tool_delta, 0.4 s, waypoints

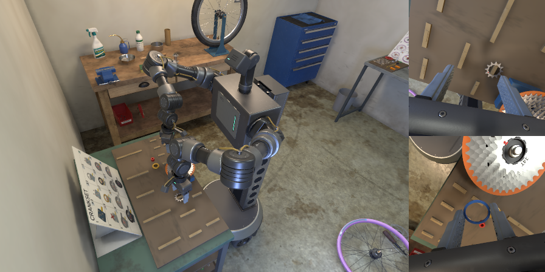R -142 900 877, 0 100 1, -17 1 -98, 41. L -68 899 592, 0 100 1, -63 -1 77, 71. Base. Camera 1905, 3 68 73, 100 -4 0

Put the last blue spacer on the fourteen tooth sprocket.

R561560500499501500487 L499501499500500498500 B500500501
